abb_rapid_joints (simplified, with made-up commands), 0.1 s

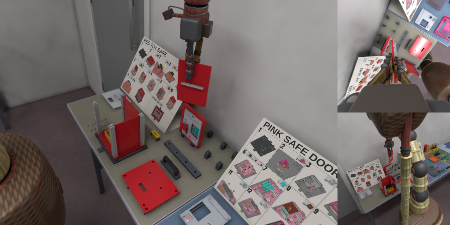R joints 9 11 23 77 0 65 50, 650 -99 1156, 6 0 -100, -86 -51 -5, 2. Torso joints 233. Base. Camera 207 -564 1514, 48 60 -63, 81 -58 7
MoveAbsJ [9.4,11.3,22.8,76.7,0.5,65.4,50.0], v10, fine, tool0;
g_MoveTo 2.5;
Set_torso [232.7];
Set_base [0.0,0.0,0.0];

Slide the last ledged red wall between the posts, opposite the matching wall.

MoveAbsJ [6.8,4.7,24.0,83.0,0.7,65.2,41.5], v400, fine, tool0;
g_MoveTo 0.0;
Set_base [0.1,-0.1,0.0];
